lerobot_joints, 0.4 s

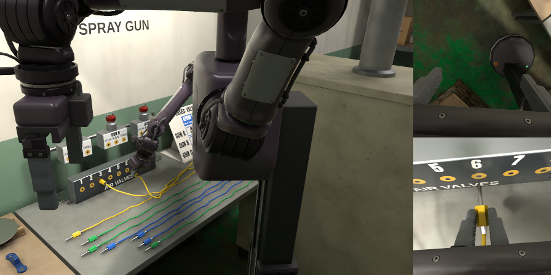R joints 11 81 -63 89 -15 -28 128, 374 -570 69, 36 -35 -87, -70 -71 0, 16. L joints 15 147 2 112 -84 59 109, 331 390 605, 0 0 -100, 0 -100 0, 110. Torso joints 902. Base. Camera 170 815 846, -8 -91 -40, -100 7 3
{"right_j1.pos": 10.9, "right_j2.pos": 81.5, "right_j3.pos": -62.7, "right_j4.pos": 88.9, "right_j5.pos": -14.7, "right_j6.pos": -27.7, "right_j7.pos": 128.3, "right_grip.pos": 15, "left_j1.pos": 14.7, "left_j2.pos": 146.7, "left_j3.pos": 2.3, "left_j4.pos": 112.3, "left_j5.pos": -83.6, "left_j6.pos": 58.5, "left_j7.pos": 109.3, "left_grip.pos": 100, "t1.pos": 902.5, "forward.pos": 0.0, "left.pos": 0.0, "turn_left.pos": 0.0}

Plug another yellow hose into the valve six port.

{"right_j1.pos": 11.2, "right_j2.pos": 81.1, "right_j3.pos": -62.5, "right_j4.pos": 88.1, "right_j5.pos": -15.0, "right_j6.pos": -27.2, "right_j7.pos": 127.9, "right_grip.pos": 0, "left_j1.pos": 14.6, "left_j2.pos": 146.7, "left_j3.pos": 2.3, "left_j4.pos": 112.2, "left_j5.pos": -83.6, "left_j6.pos": 58.5, "left_j7.pos": 109.3, "left_grip.pos": 100, "t1.pos": 902.5, "forward.pos": 0.0, "left.pos": 0.1, "turn_left.pos": 0.0}
